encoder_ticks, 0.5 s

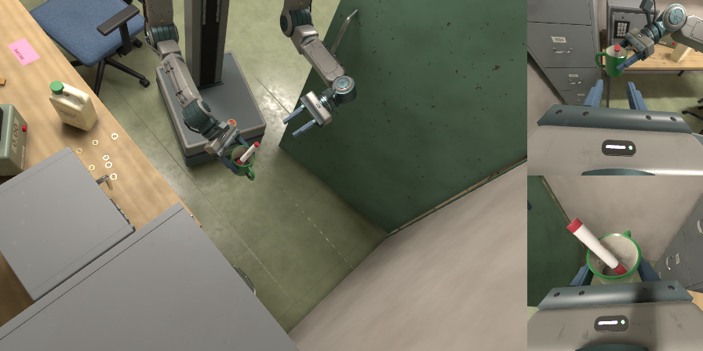R joints 7 2 95 39 -55 -44, 644 -151 883, 69 50 -53, 58 -81 0, 73. L joints 18 -3 86 62 -85 107, 611 26 950, 18 -91 -38, -98 -19 0, 44. Torso joints 846. Camera 1104 -472 2057, -30 28 -91, 38 91 16
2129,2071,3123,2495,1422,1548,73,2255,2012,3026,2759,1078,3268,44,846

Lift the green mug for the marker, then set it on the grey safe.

2168,2261,3168,2564,1421,1720,63,2255,2011,3026,2758,1078,3268,44,846
